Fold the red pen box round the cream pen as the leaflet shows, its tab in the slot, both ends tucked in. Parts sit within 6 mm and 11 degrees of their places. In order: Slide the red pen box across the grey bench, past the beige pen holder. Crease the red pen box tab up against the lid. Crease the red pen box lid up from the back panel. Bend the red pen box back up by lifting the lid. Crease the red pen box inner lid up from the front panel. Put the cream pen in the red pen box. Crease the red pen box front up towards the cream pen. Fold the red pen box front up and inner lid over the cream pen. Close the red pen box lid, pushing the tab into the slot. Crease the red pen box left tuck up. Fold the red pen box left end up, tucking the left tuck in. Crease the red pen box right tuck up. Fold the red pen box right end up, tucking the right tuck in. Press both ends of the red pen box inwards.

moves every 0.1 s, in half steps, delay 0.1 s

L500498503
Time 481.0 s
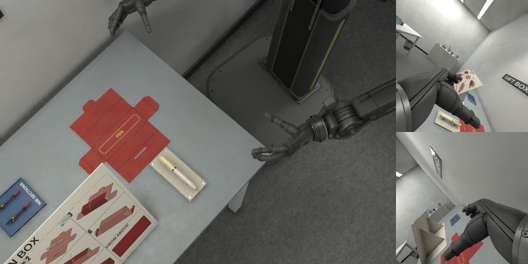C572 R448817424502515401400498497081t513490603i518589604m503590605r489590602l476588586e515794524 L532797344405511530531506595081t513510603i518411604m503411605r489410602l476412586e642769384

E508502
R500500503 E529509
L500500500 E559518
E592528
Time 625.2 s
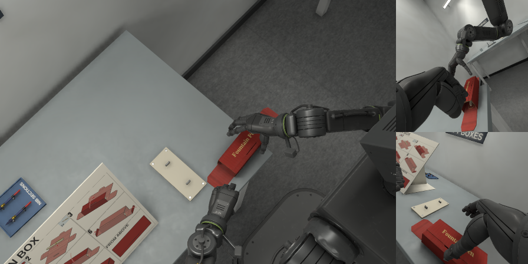C572 R526841353466591478414479547081t513489603i518589604m503589606r490590602l477588586e632830368 L518840316528585544475551418000t517463567i515460605m505463562r491466556l481467550e496780214

L472496483508488500500e492466497
L465500484507484501500e492466497
L459504484504480504500e496472496
L458504483501478507500e497470494
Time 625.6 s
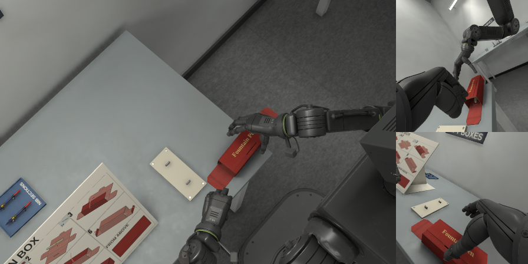C572 R526841353466591478414479547081t513489603i518589604m503589606r490590602l477588586e632830368 L513840314525583550480555418000t517463567i515460605m505463562r491466556l481467550e494774214

L459506484500480508500e500478494
L462506484499482507500e499478496
L468506484499484507500
L473504487499486507500
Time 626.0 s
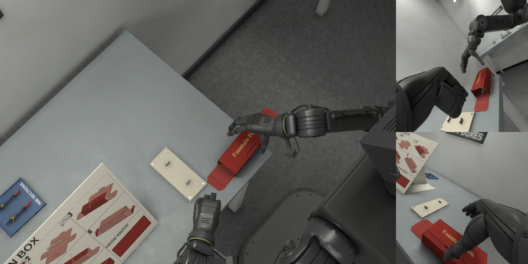C572 R526841353466591478414479547081t513489603i518589604m503589606r490590602l477588586e632830368 L506841311516584552488554417000t517463567i515460605m505463562r491466556l481467550e494770213

L484504490
hold
hold
hold
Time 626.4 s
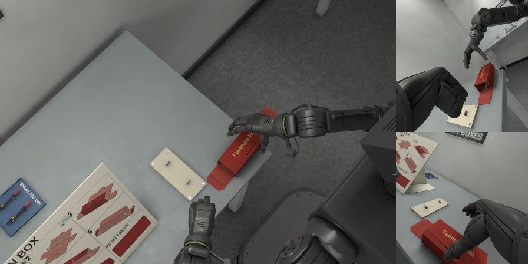C572 R526841353466591478414479547081t513489603i518589604m503589606r490590602l477588586e632830368 L502842309511585552491553416000t517463567i515460605m505463562r491466556l481467550e494768213

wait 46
Lt500500503i499496501
Lt500503517i498482503
Lt498519533i498469503
Lt496538533i499461500l501500500
Lt496542519i500465496
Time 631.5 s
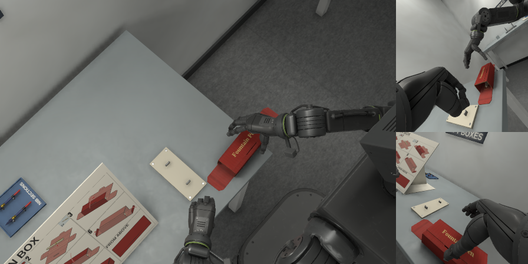C572 R526841353466591478414479547081t513489603i518589604m503589606r490590602l477588586e632830368 L502842309511585552490553416007t516471592i513440608m505463562r491466556l481467550e494768213

Lt497531504
Li500488497
Lt500507499
hold
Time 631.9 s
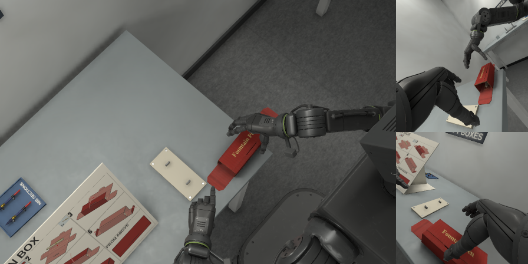C572 R526841353466591478414479547081t513489603i518589604m503589606r490590602l477588586e632830368 L502842309511585552490553416057t513508603i513414605m505463562r491466556l482467550e494768213

Lt500501500i500498499
hold
R503504500 Lt500498501i500502501
R496532501494500494500 Lt500493501i500506500
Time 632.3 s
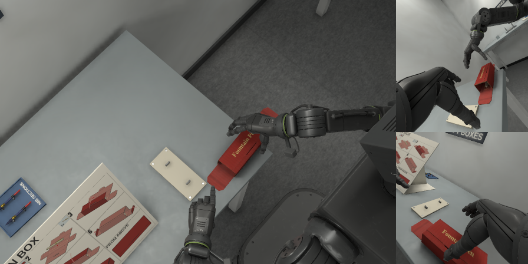C572 R526841353466591478414479547081t513489603i518589604m503589606r490590602l477588586e632830368 L502842309511585552490553416059t513510603i513414605m505463562r491466556l482467550e494768213

R484568501489500489500 Lt500489501i500511500
R479596501482500484500 Lt500488501i500512500
R482606499480500483500 Lt500488500i500512500
R490580499484500487500 Lt500488500i500513500
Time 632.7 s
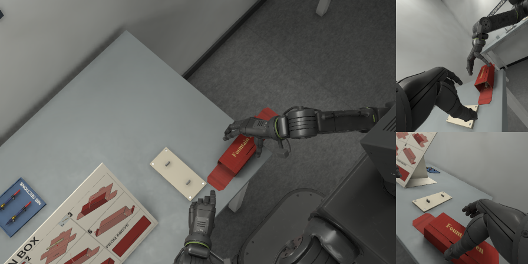C572 R523852353472592471413488547081t513489603i518589604m503589606r490590602l477588586e630830367 L502842309511585552490553416041t513499605i513426605m505463562r491466556l482467550e494768213

R499544499 Lt500489500i500512500
L503498500t500489500i500511500
Lt500491500i500505500
Lt500492500i500504500
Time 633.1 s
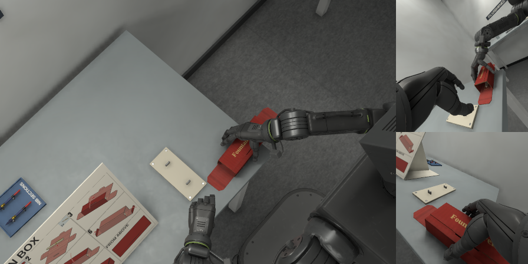C572 R523860352476591466412494548081t513489603i518589604m503589606r490590602l477588586e628831366 L502842309511585552490553416021t513485605i513440605m505463562r491466556l482467550e494768213

Lt500495499i500508498r500500499
Lt500499500i500502500r501500500
Rt500510501i500493501m500497499r500495500l500497502 Lt500496499i500503499r501500500
Rt500515501i500487501m500491499r500490500l500493504 Lt501485496i501511497m500500498r500500498l500500498
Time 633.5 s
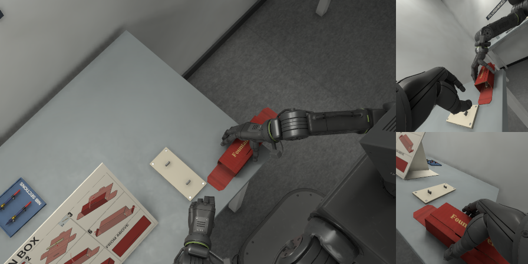C572 R523860352476591467412494548081t513490603i518589604m503589606r490590602l477587586e628831366 L502842309511585552490553416013t513479604i513445605m505463562r492466555l482467550e494768213

Rt500517502i500485501m500489500r500487500l500491504 Lt499500500i500499500m501500500r499500500l501500500
Rt500515501i500488500m500488500r500487500l500490504 Lt499503501i499495501m500500501l500500501
Rt500501500i499500500m500488500r500487500l500491502 Lt499507502i499492502r500500501l500500501
Rm500488500r500493500l500491501 Lt500503501
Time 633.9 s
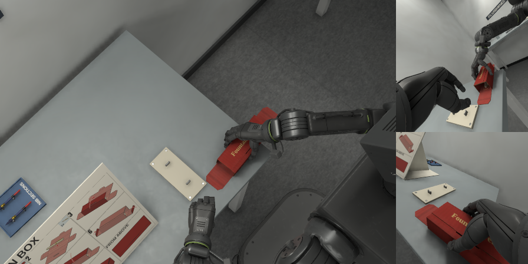C572 R523860352476591467412494548061t513503605i518577605m503576605r490574602l477577591e628831366 L502842309511585552490553416010t512476604i513445605m505463562r491466555l482467550e494768213

Rt500504500i500497500m500501500r500500501l500498500
Rt500512501i500494501r500501500l500501500
Rt500518500i500492500m501502499
Rt500515500
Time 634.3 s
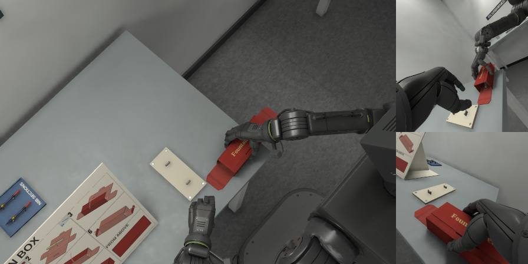C572 R523860352476591467412494548061t513503604i518577605m503576605r489573602l477573591e628831366 L502842309511585552490553416012t512478605i513443605m505463563r492466555l482467550e494768213

Rm500497500
Rt500512500
Ri500491501
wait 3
R503500500500498500500
R503500500500494500500
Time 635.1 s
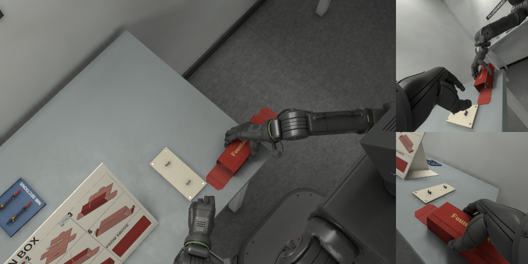C572 R523860352476591467412494548060t513504605i518577605m503576605r489573602l477573591e628831366 L502842309511585552490553416012t512478605i513443605m505463563r492466555l482467550e494768213

R504500499500488500500e496492527
R503500497500484500500
R501500493500480500500
R499500487500478500500
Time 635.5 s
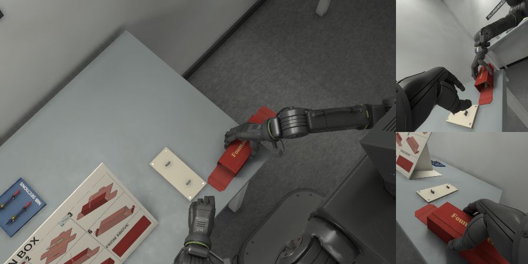C572 R523860352478591465409494542060t513504605i518577605m503576605r489573602l477573591e628830370 L502842309511585552490553416012t512478605i513443605m505463563r492466555l482467550e494768213

R494500480500476500500
R492498475500476500500
R487500470500480500500
R483500466500484500500
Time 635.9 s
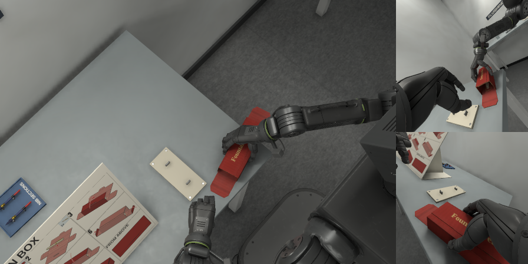C572 R522860349483591463405494530060t513504605i518577605m503576605r489573602l477573591e626828374 L502842310511585552490553416012t512478605i513443605m505463563r492466555l482467550e494768213

R483500463
R482498465
R483500466
R485498470
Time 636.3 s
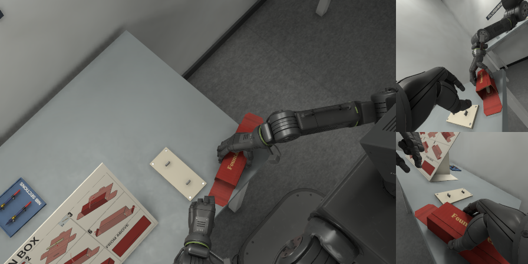C572 R519860343485591462403494525060t513504605i518577605m503576605r489573602l477573591e621829373 L502842309511585552490553416012t512478605i513443605m505463563r492466555l482467550e494768213

R489500477
R493500484
R497500492
hold
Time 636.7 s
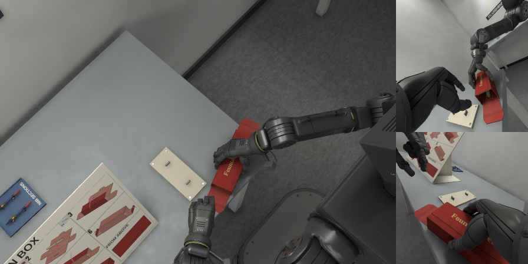C572 R516860339485591462403495524060t513504605i518577605m503576605r489573602l477573591e618830370 L502842309511585552490553416012t512478605i513443605m505463563r492466555l482467550e494768213

hold
hold
L503530503499504501500
L504560504496510504500
L504584507493514504500
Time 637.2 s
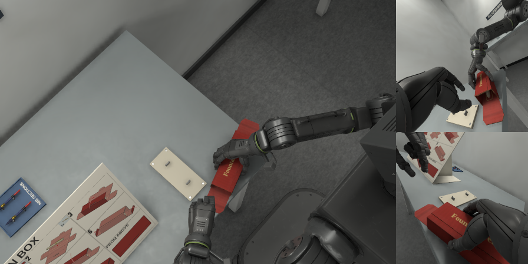C572 R516860339485591462403494525060t513504605i518577605m503576605r489573602l477573591e618830370 L502842310511585552490553416012t512478605i513443605m505463563r492466555l482467550e494769213

L504588507493516504500
L504576507
L504556504497506503500
L506532503
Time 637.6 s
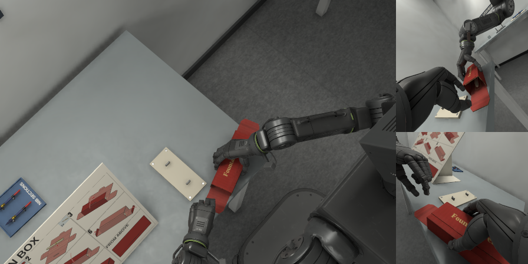C572 R516860339485591462403494525060t513504605i518577605m503576605r489573602l477573591e618830369 L503857311514586549482550415012t512478605i513443605m505463563r492466555l482467550e493779218

L504514501
L503504500
hold
hold
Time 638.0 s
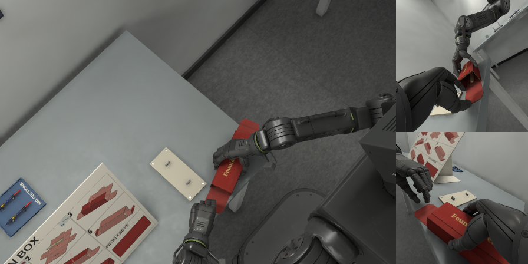C572 R516860339485591462403494525060t513504605i518577605m503576605r489573602l477573591e618830369 L503861311513587548481550415012t512478605i513443605m505463563r492466555l482467550e493782219

R504496501496500501500
R503490503492500503500 L501500499501500501500
R504486504489500506500
R506486506489500506500 L503500500
R504490504491500506500 L507508507
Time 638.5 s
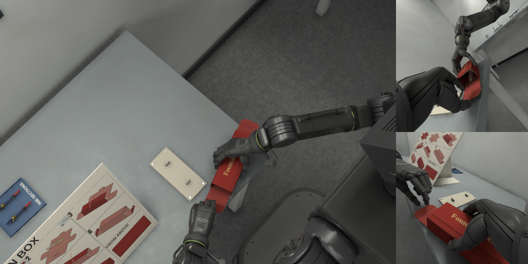C572 R516859339484589458403494525060t512504605i518577606m503576605r489573602l477573591e619830370 L503861311513587548481550416012t512478605i513443605m505463563r492466555l482467550e493783219

L510516516
L510516518
L508508517
L507502513
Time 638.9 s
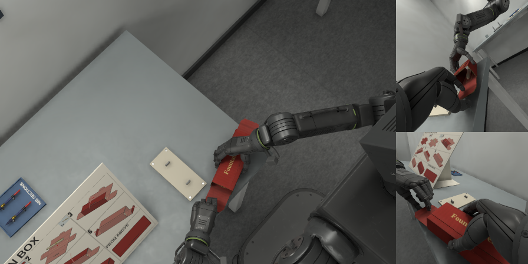C572 R516858339482588455403493525060t512504605i518577606m503576605r489573602l477573591e620830371 L504863313513586549481550416012t512478605i513443605m505463563r492466555l482467550e493785220

R503500500 L510500513499500501500
R501504499503500497500 L508502511487498507500
R501508496507500496500 L507502510477498514500
R500512494511500494500 L506502509469496520500
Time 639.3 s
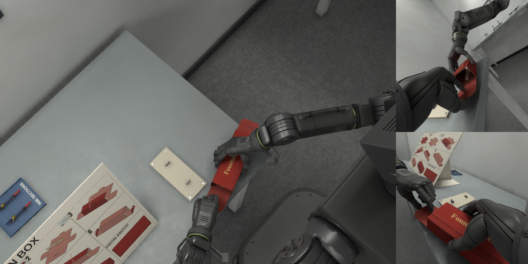C572 R516858339483588456403493525060t512504605i518577606m503576605r489573602l477573591e620830371 L505864315511588545480547414011t512477604i513443605m505463563r492466555l482467550e493786221

R500512494511500494500 L506502509466496523500t501502500
R500510497508500497500 L507504507466496523500
R501504499i499492500r501498500 L507504507466496523500t500503500
L507504507466496523500e489508523
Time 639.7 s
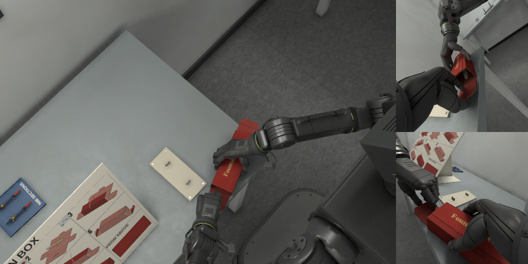C572 R516860339485591461403494525060t512504605i518577606m503575605r489573602l477573591e618830370 L505864316499596528478527406011t513477604i513443605m505463563r492466555l482467550e491784223

L507502507467496521500t500504501e491514523
L504502504476498515500e496514516
Lt501500500i500501500
Lt501493499i501505499m500500499r500500499l500500499
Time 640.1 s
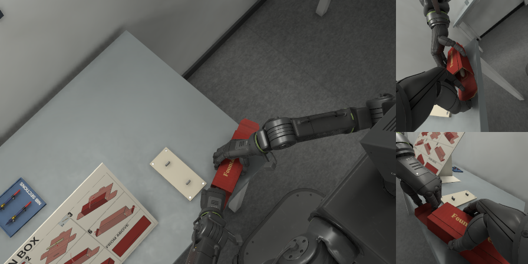C572 R516860339485591461403494524060t512504605i517577605m503576605r490573602l477573591e618830369 L505865316488599511478508403015t513481605i513444605m505463563r492466555l482467550e489785227

Lt501487497i501510498m500500497r500500497l501500498
hold
L503500500m500500497l501500498
Lt500497500i500501500m500500497r500500498l500500498
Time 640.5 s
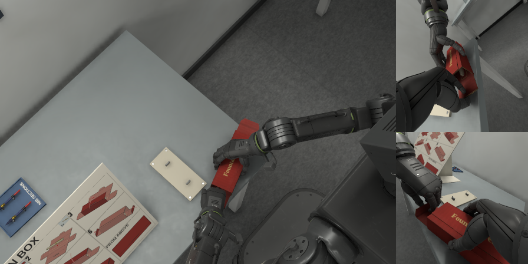C572 R516860339485591461403494524060t512504605i517577605m503576605r490573602l477573591e618831369 L505865316487599510478507403002t513473603i514452604m505463560r492466553l483467548e489786227

Lt500499501i500498501r500500498l500500498
Lt500498500i500499500m500500497
L506498497497500503500t501492498i501504499r500499498l500499499
L507498496t501488496i501508497m500500497l500499498
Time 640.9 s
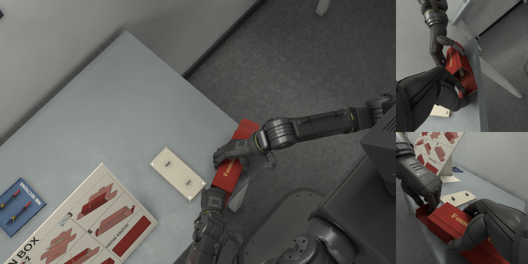C572 R516860339485591461403494524060t512504605i517577605m503576605r490573602l477573591e618830369 L505865316487599510478507403003t513473604i514452604m505463557r492467551l482467546e489786227

L507498496497500503500r500499498
Lt501490497i501507498m500500498l500499498
Rt502513500 Lm500499498r500499498
Li501506498
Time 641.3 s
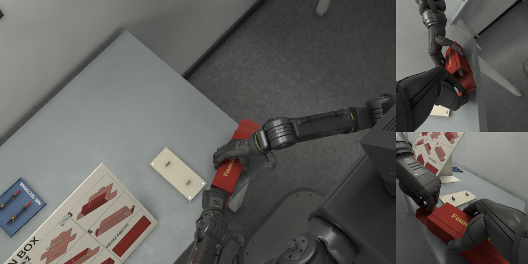C572 R516860339485591461403494524060t512504605i517576605m503575605r490573602l477573591e618830369 L506865315486599509478505403000t512467603i514456603m505463554r492465549l482466544e489786227

L504498504499500501500t502491497i501507497l500499499
L507496507497500503500t502490497r499499499
L508494511
L508494514
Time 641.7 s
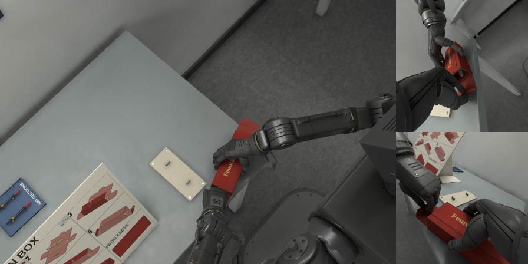C572 R516860339485591461403494524060t513504605i517576605m503575605r490573602l477573591e618830369 L506865316485599508478504403000t512467603i514457603m505462553r492464547l482465543e489786227

L510496516
L510498516t503489496i501507498
R501502499500500500500
L506500509500500500500
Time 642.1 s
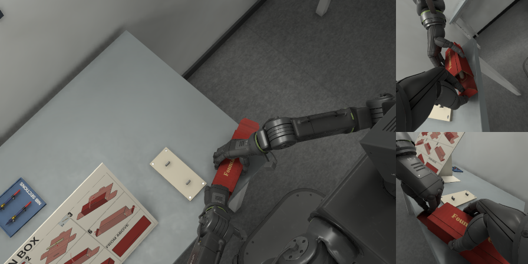C572 R516860339485591462403494524060t512504604i517576605m503575605r490573602l477573591e618830370 L507864318485599507478504403000t511468603i514457603m505462553r491464547l482465543e488787229

hold
Lt504488496
Li501506497
Lt504488496
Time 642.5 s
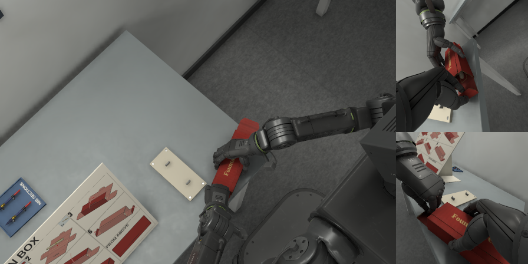C572 R516860339485591462403494524060t512504604i517576605m503575605r490573602l477573591e618830370 L507864318485599507478503403000t511469603i514458603m505462553r491464547l482465543e488788229

L500496500503500497500t502494499i501503499
L497494492507500496500t500500499i500499500
L493492484509500494500t500501500
L492490477511500494500
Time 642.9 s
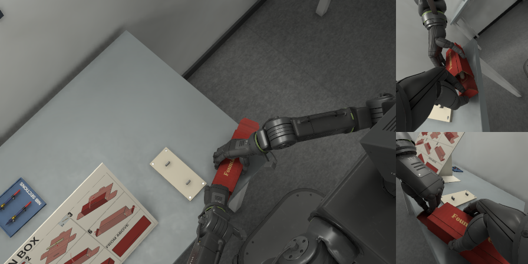C572 R516860339485591462403494524059t512504605i517576605m503575605r490573602l477573591e618830370 L507864317486599509478505403000t511470604i515457603m505462553r491464547l482465543e488787228

L492484477511500494500
L490476476511500494500
Rt502513500r499499500 L490478470509500494500
L487488459
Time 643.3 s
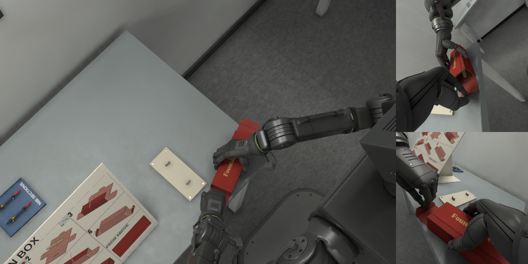C572 R516860339485591462403494524060t513504605i517577605m503575605r490573602l477573591e618830369 L505861314489598515478512403000t511471604i514457603m505462553r491464547l482465543e489783224

L489506460500500500500t501500500i499496501m500502503r500502502l501502502
L492522472494500503500i499495502m500501503r500502505l500501502
L499526490493500504500t501501501i499494502m500501506r500501504l500502505
L504522504493500504500r500500503l500501503
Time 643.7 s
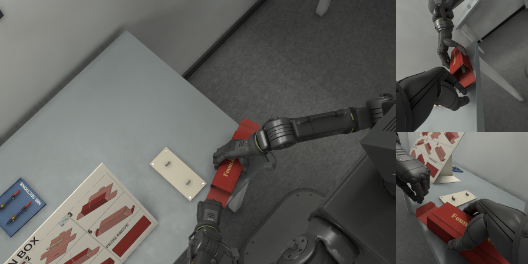C572 R516860339485591462403494524059t513504605i517577605m503575605r489573602l477573591e618830369 L503862308490598515478512403000t512470604i514453605m505463555r491466550l482466545e491778220

L507510513l500500501
L510498516499500501500i500499500m500500502r500500502l501500501
L510492518503500500500t501500500m500500502
L510490518504500499500r500500502
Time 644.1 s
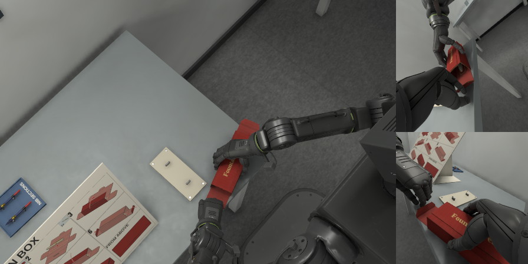C572 R516860339485591462403494524059t513504605i517577605m503575605r489573602l477573591e618830369 L504864310488599513478510403001t512471605i513451605m505464560r491466553l482467547e490781222

L510492518506500497500i499498501m500500502r500500502l500500501
Rt500512500i500492500r500498500 L510496518506500497500l500500501
L510502518i499498500l500500501
L511506517503500497500l500500501
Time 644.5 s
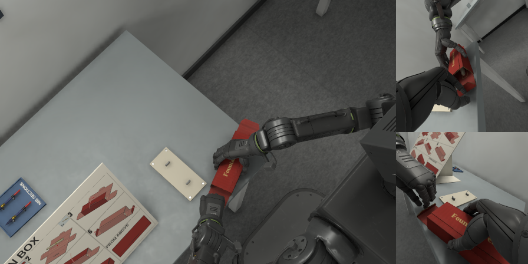C572 R516860339485591462403494524060t513504605i517577605m503575605r489573602l477573591e618830369 L505863313490598516478513403001t513471605i513451605m505464562r491466555l482467549e490782223

L510508516501500499500i499496500
L508510514i499495501
L507510510i499494502
hold
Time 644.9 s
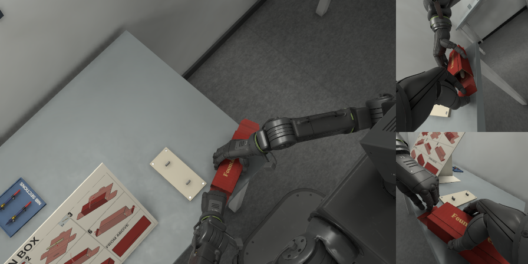C572 R516860339485591462403494524060t513504605i517577605m503575605r489573602l477573591e618830369 L506865315491598516478514403001t513471605i513451605m505464562r491466555l482467549e490785224

Li499496501
Li499495501
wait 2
L497478492507502496500t500504500i499492501
R503500500 L493458482514502492500t500510499i499485500
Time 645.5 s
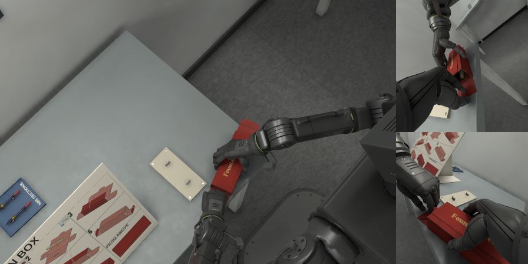C572 R516860339485591462403494524060t513504605i517577605m503575605r489573602l477573591e618830369 L506865315491598517478514403002t513471605i513450605m505464562r491466555l482467549e490786225

R504496501496500501500 L490456482523502486500t500509500i499487500
R504494504494500503500 L492474486527504482500t500505500i500494499
R504490504490500504500 L492492491530504479500i500502500
R504488507489500506500 L493500493533506479500i500505500
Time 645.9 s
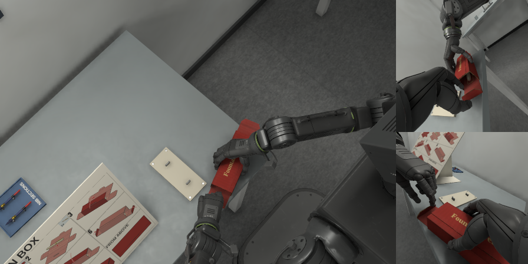C572 R516860339484590460403494524060t513504605i517577605m503575605r489573602l477573591e618830370 L505859313499596529478528406017t513480604i512437605m505464562r491466555l482467549e491780220

R506486506489500506500 L494502494533506479500i500504500
R506488506489500506500 L494502494531506480500
R504486504489500506500t499513500 L499500501531506480500e507524504
R504488504490500504500 L503498508528508480500
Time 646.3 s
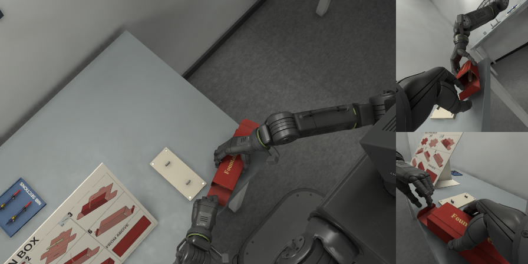C572 R517858340482587454403493525060t513504605i517577605m503575605r489573602l477573591e620830371 L504859313512588546480547414015t513480604i512441605m505464562r491466555l482467549e492781220

R504490504493500504500 L506498514527510482500l501500501
L508498517527512482500
L513498521530510487500
L514496526531506489500
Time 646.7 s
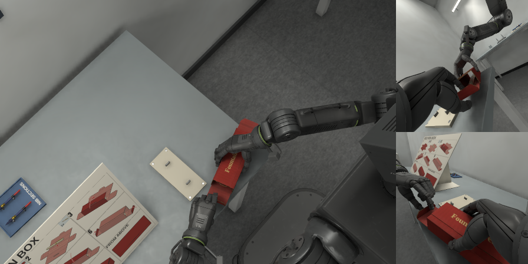C572 R517856340480585451404492525060t512504605i517577605m503575605r489573602l477573591e621829373 L505859316524578558481563424015t513480605i512441605m505464562r491466555l482467550e492786222

L513490518531502492500
L508484509530500493500
L506478503528500494500
L504478504525500494500
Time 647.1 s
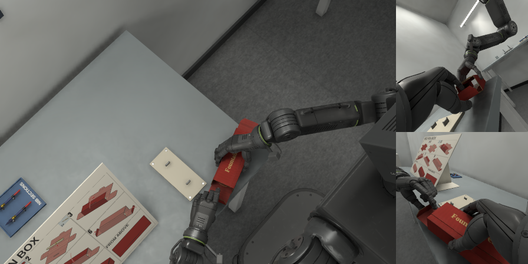C572 R517856340480585451404492525060t512504605i517577605m503575605r489573602l477573591e621829373 L506856319529565571484576437015t513480605i512441605m505464562r491466555l482467550e494792224

L506478506523500494500
Rt502512500r501498500 L506480509521500496500
L507484510517500497500
L507488510514500497500
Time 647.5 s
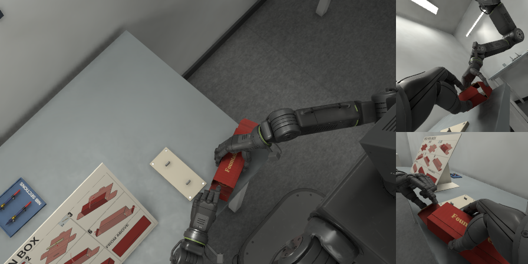C572 R517856340480585451404492525060t512504605i517577605m503575605r490573602l477573591e621829373 L507853320531554578486584448016t513481605i512441605m505464562r491466555l482467550e495794225

L508492509511500497500
L507494507t500498500
L506496506504500499500
hold
